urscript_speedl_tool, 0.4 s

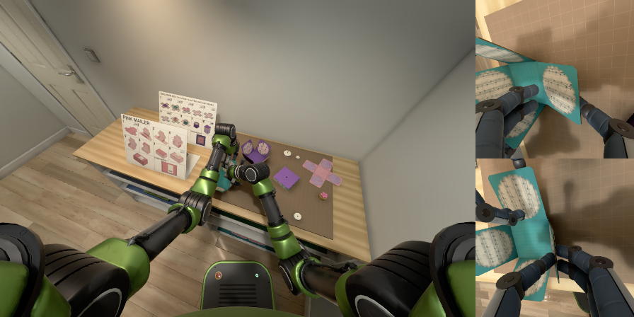R -24 700 409, -14 95 27, 93 22 -30, 0, tips 0 -6 145, 12 8 146, -12 7 146. L -44 716 521, -12 95 -30, 53 32 79, 45, tips 0 32 146, 12 -30 147, -12 -30 146. Base. Head 0 52. Camera 807, 0 79 62, 100 0 0

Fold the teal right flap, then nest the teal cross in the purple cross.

speedl(in_tool([0.018, 0.011, 0.050, 0.01, -0.36, 0.08]), a=5) # right
rq_move(254) # right
set_thumb([0.000, 0.000, 0.000]) # right
set_index([0.000, 0.000, 0.000]) # right
set_middle([0.000, 0.000, 0.000]) # right
speedl(in_tool([0.033, -0.065, 0.033, -0.10, 0.02, 0.00]), a=5) # left
rq_move(166) # left
set_thumb([0.000, 0.000, 0.000]) # left
set_index([0.000, 0.000, 0.000]) # left
set_middle([0.000, 0.000, 0.000]) # left
set_base([0.000, 0.000, 0.000])
set_head([0.00, 0.00])
